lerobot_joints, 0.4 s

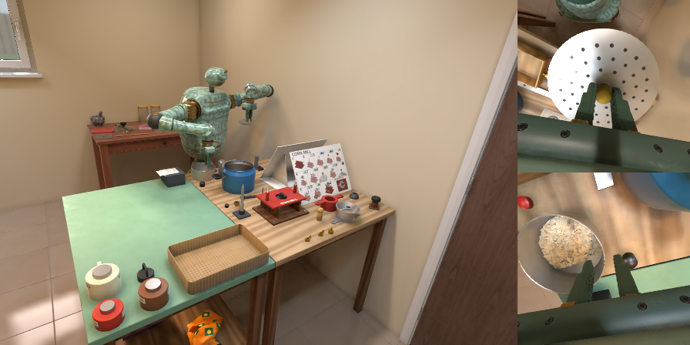R joints 96 89 -99 131 -127 97 -48, 344 -383 116, 0 1 -100, 87 -49 0, 28. L joints 121 37 -83 130 154 -115 121, 331 119 303, 0 0 -100, 20 98 0, 21. Torso joints 281. Base. Camera 1362 -1714 782, -41 82 -39, 88 47 6
{"right_j1.pos": 96.4, "right_j2.pos": 89.1, "right_j3.pos": -98.7, "right_j4.pos": 130.6, "right_j5.pos": -127.0, "right_j6.pos": 96.8, "right_j7.pos": -47.8, "right_grip.pos": 26, "left_j1.pos": 121.2, "left_j2.pos": 37.2, "left_j3.pos": -83.5, "left_j4.pos": 130.0, "left_j5.pos": 153.6, "left_j6.pos": -114.5, "left_j7.pos": 120.9, "left_grip.pos": 19, "t1.pos": 281.5, "forward.pos": 0.0, "left.pos": 0.0, "turn_left.pos": 0.0}

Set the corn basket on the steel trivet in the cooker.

{"right_j1.pos": 92.8, "right_j2.pos": 87.8, "right_j3.pos": -100.8, "right_j4.pos": 129.4, "right_j5.pos": -128.4, "right_j6.pos": 91.1, "right_j7.pos": -44.5, "right_grip.pos": 26, "left_j1.pos": 121.3, "left_j2.pos": 37.2, "left_j3.pos": -83.4, "left_j4.pos": 130.0, "left_j5.pos": 153.6, "left_j6.pos": -114.6, "left_j7.pos": 121.0, "left_grip.pos": 0, "t1.pos": 281.5, "forward.pos": 0.0, "left.pos": 0.0, "turn_left.pos": 0.0}
